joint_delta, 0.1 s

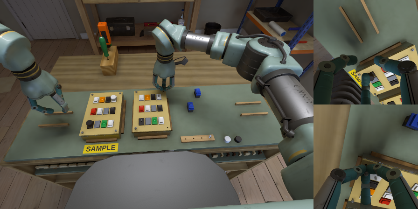R joints 86 16 -91 75 -126 105 38, 570 -66 92, 0 0 -100, -98 21 0, 0, tips 0 -7 146, 7 4 145, -7 4 145. L joints 98 61 -98 112 -121 106 17, 446 325 148, 0 0 -100, 100 -1 0, 37, tips 0 27 146, 23 -14 147, -23 -14 147. Torso joints 325. Base. Head -4 52. Camera 101 -3 578, 61 -4 -79, -7 -100 0

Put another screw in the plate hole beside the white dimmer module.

R498500500499500498500500t500506497i493496497m507496497 L500500500500500500500499t500500500i499500500m500500500 B500500500
